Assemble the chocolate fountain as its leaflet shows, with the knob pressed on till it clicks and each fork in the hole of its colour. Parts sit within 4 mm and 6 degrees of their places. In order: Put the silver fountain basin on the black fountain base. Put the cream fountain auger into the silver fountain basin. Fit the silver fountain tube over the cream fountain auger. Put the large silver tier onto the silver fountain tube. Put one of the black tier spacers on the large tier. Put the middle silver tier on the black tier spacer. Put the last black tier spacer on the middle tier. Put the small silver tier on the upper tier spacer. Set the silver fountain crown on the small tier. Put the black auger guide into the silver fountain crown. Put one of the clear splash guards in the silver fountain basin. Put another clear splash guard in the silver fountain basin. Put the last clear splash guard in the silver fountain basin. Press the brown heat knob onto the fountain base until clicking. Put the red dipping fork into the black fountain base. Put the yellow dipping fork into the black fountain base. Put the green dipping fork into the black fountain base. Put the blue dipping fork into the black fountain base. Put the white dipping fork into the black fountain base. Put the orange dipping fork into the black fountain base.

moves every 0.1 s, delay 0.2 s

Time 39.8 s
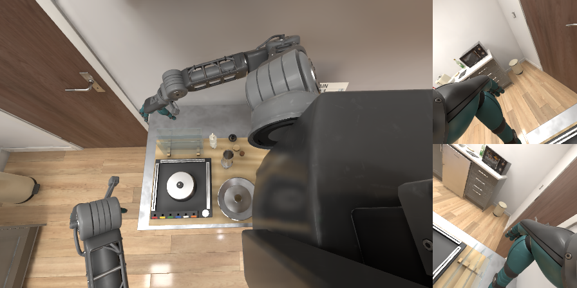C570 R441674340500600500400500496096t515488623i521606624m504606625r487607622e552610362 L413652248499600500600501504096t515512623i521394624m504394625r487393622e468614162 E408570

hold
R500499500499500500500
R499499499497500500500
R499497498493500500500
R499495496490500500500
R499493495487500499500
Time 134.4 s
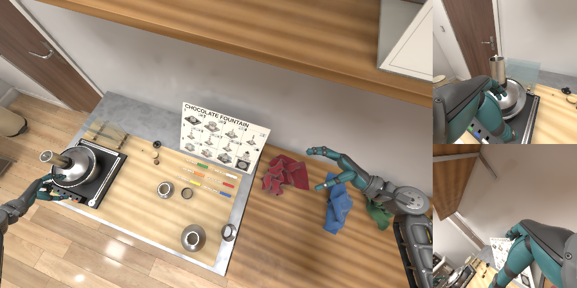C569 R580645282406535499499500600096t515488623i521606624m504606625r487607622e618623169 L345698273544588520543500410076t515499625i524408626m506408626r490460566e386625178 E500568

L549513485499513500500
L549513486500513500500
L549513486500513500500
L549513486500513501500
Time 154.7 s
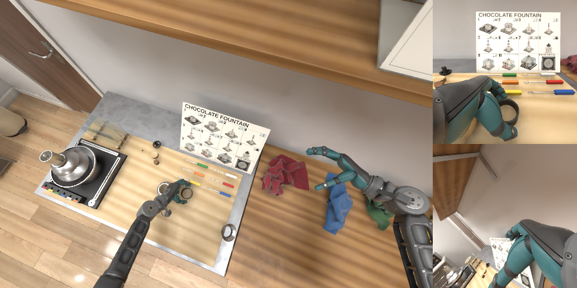C569 R579641283406535501501500600096t515488623i521606624m504606625r487607622e615619169 L464737277554584495490500400064t515492624i523413626m506414626r490459566e422643185 E500568

Lt500496500i500505500m500505500
Lt500496500i500505500m500506500
Lt500496500i500505500m500506500
Lt500501500i500505500m500500499
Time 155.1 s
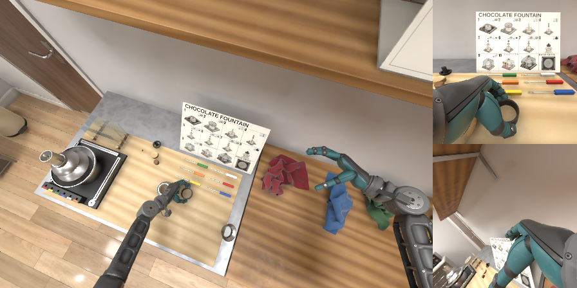C569 R579641283406535501501500600096t515488623i521606624m504606625r487607622e615619169 L464737277554584495490500400054t515488624i523419626m506420626r490459566e422643185 E500568

Li500501500
Lt500492500i500502500m500505499
Lt501483498i500505499m500509498r500500497
Lt501477497i499509499m500511498
Lr500500497
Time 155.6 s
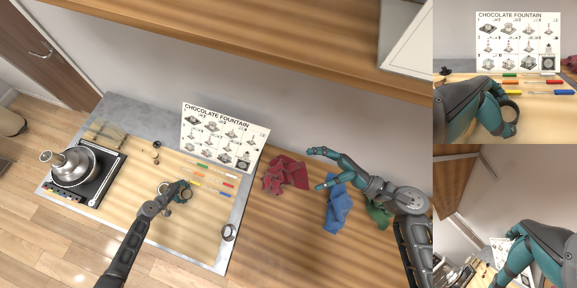C569 R579641283406535501501500600096t515488623i521606624m504606625r487607622e615619169 L464737277554584495490500400053t515489625i523422626m506421625r490459566e422643185 E500568

Lt501479496i499511498m500512497r500500497
hold
Lr500500497
hold
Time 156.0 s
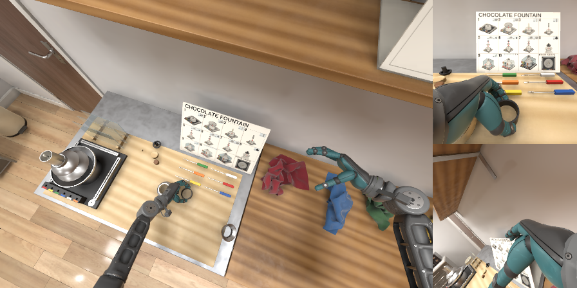C569 R579641283406535501501500600096t515488623i521606624m504606625r487607622e615619169 L464737277554584495490500400049t515486624i524423625m506422625r490459561e422643185 E500568

L501495500t501478497i499509499r500499497
L499489500
L489483502500498500500
L477479505500497500500r500499498
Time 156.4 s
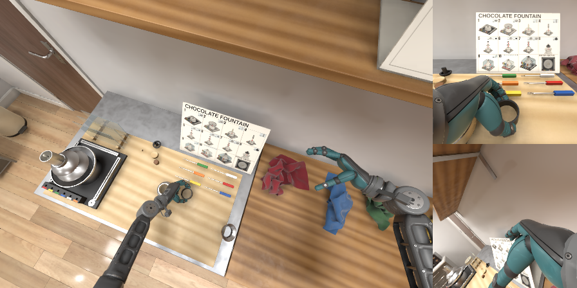C569 R579641283406535501501500600096t515488623i521606624m504606625r487607622e615619169 L464735277554584495490500400049t515487624i524423625m506423625r490459558e422643184 E500568

L466474507500495500500
L460469509500494499500
L457468509500494499500
L456469510500493500500
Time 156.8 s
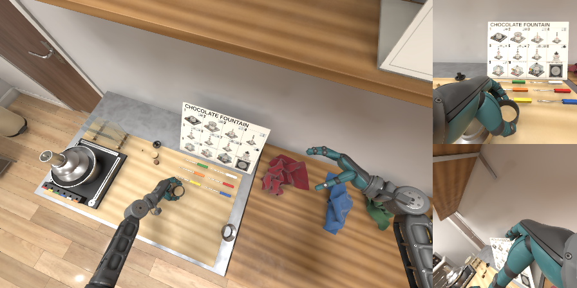C569 R579641283406535501501500600096t515488623i521606624m504606625r487607622e615619169 L450723280555584499498500400049t515487624i524423625m506422625r490458556e415640178 E500568

L456469510500493500500e485491492
L456469510500493500500e486491493
L455470510500493500500
L455471509500493500500
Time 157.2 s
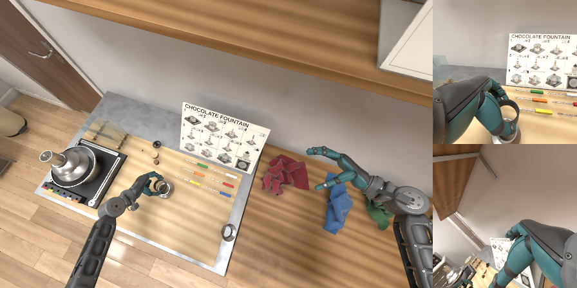C569 R579641283406535501501500600096t515488623i521606624m504606625r487607622e615619169 L433711284555584504507500400049t515487624i524423625m506422625r490458556e409636176 E500568

L454471510500492500500
L454472510500492500500
L454472510500492500500
L455471509500492500500
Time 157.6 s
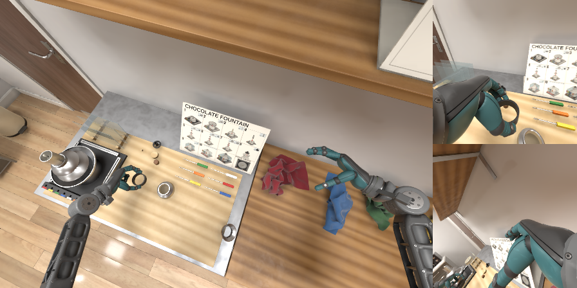C569 R579641283406535501501500600096t515488623i521606624m504606625r487607622e615619169 L411697289554584511519500402049t515487624i524423625m506422625r490458556e400631174 E500568

L455470509500492500500
L456470509500492500500
L455469509500492500500
L455469509500492500500
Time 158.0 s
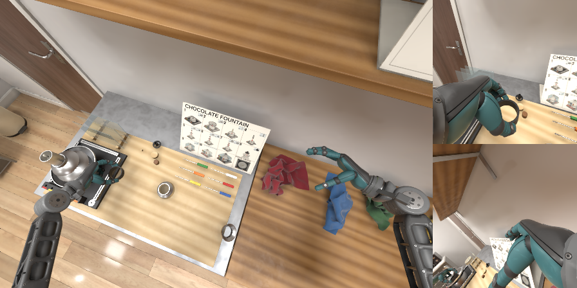C569 R579641283406535501501500600096t515488623i521606624m504606625r487607622e615619169 L391684293552584517531500405049t515487624i524423625m506422625r490458556e393627175 E500568

L454472509500491500500
L453475510500491500500
L451479510500492500500
L449482510500491500500
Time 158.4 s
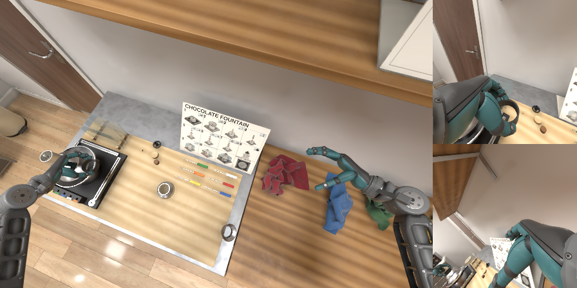C569 R579641283406535501501500600096t515488623i521606624m504606625r487607622e615619169 L371671298550583524543500410049t515487624i524423625m506422625r490458556e387624179 E500568

L449485510500491500500
L448488510500491501500
L448492511500491501500
L451495510500491501500
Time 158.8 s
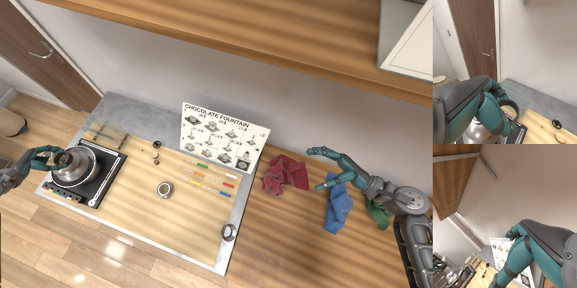C569 R579641283406535501501500600096t515488623i521606624m504606625r487607622e615619169 L351665302547583529553500415049t515487624i524423625m506422625r490458556e382621185 E500568

L463500507500493501500
L476506504500495500500
L489510502
L497510501
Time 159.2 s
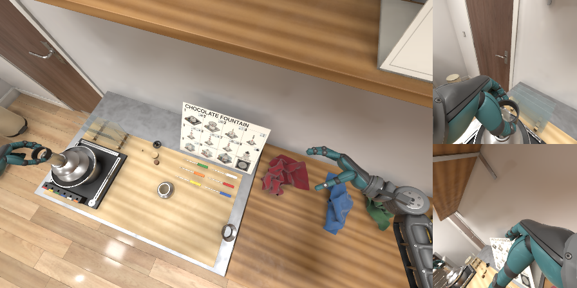C568 R579642283406535501501500600096t515488623i521606624m504606625r487607622e615619169 L332664306543583534562500422049t515487624i524423625m506422625r490458556e377619195 E500568

L500507500
hold
L500500500500500501500
hold
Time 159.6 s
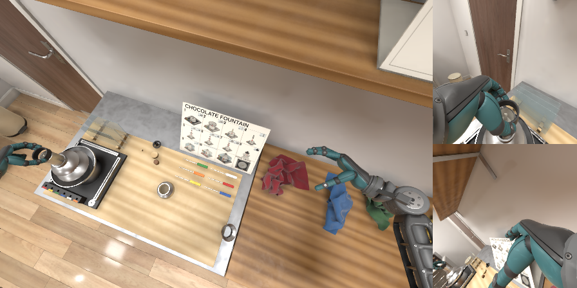C569 R579641283406535501501500600096t515488623i521606624m504606625r487607622e615619169 L331667306543583535563500423049t515487624i524423625m506422625r490458556e378619198 E500568

hold
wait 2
L500501500499500500500
L499503500499500501500
L499505501499500501500
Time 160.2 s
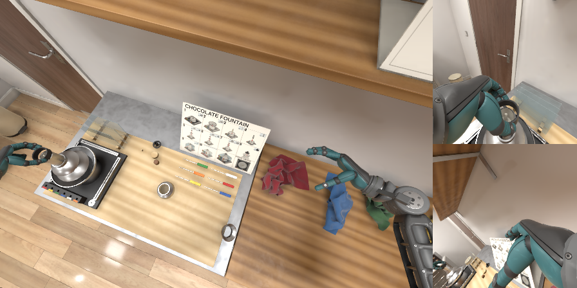C569 R579641283406535501501500600096t515488623i521606624m504606625r487607622e615619169 L331667306542584535563500423049t515487624i524423625m506422625r490458556e378619197 E500568

L500508500499500501500
L500513500
L500519500
L500523500
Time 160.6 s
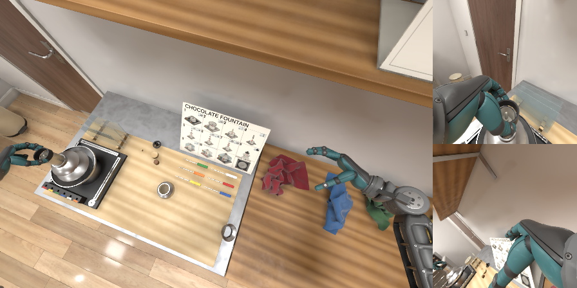C569 R579641283406535501501500600096t515488623i521606624m504606625r487607622e615619169 L330669306541585534563500423049t515487624i524423625m506422625r490458556e378619198 E500568

L500524500
L500522500
L500517500
L500511500
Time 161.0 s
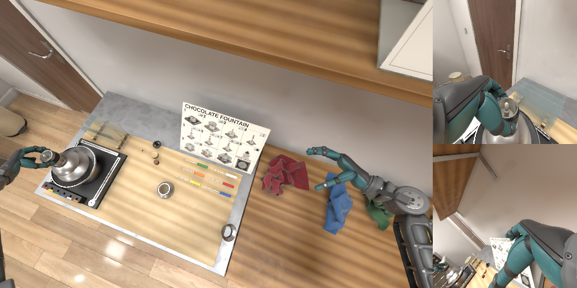C569 R579641283406535501501500600096t515488623i521606624m504606625r487607622e615619169 L330679306541585533563500423049t515487624i524423625m506422625r490458556e380622201 E500568

L500508499
L500504500
hold
hold
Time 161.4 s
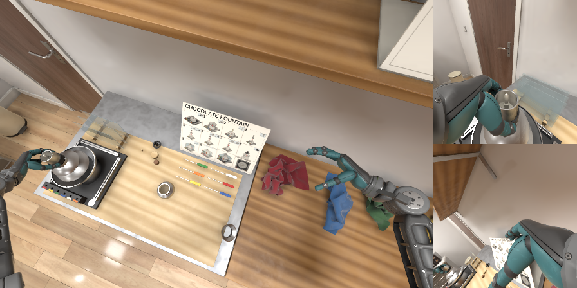C569 R579641283406535501501500600096t515488623i521606624m504606625r487607622e615619169 L330684306541585534563500423049t515487624i524423625m506422625r490458556e381624204 E500568

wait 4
Lt501489499i499505500m500506499
Lt500501500i500501500m500501500
Lt500502500i500498500m500498500
Lt500504500i500496500m500496500
Lt500509500i500488500m500489500r500501502
Lt500510500i500488500m500488500r500501505
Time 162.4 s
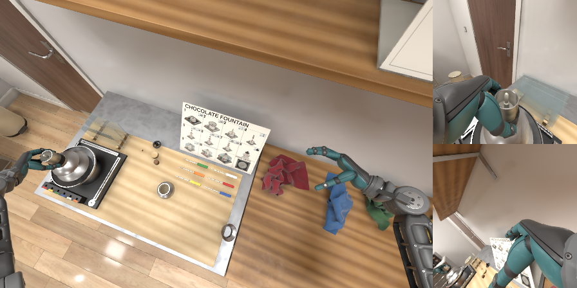C568 R579641283406535501501500600096t515488623i521606624m504606625r487607622e615619169 L330685306541585534563500423053t515489625i524421626m506421625r490458556e381624204 E500568

Lt500506500i500492500m500492500r500502508
Lt500501500
Lr500501505
hold
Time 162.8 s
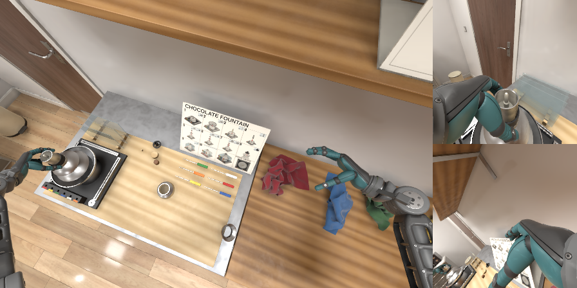C569 R579641283406535501501500600096t515488623i521606624m504606625r487607622e615619169 L330685306541585534563500423073t515498625i524409626m506410625r490460563e381624204 E500568

Lr500500502
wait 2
L500494500t500502500i500498500m500498500
L500487500
L501477502499504501500
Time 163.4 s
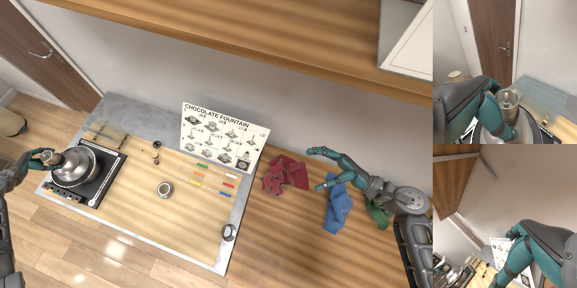C569 R579641283406535501501500600096t515488623i521606624m504606625r487607622e615619169 L331684306541585534563500423073t515497625i524409626m506410625r490460566e381624204 E500568

L505471505498508502500
L515469507498511502500
L528475505498514503500
L541487502498516504500e497495487
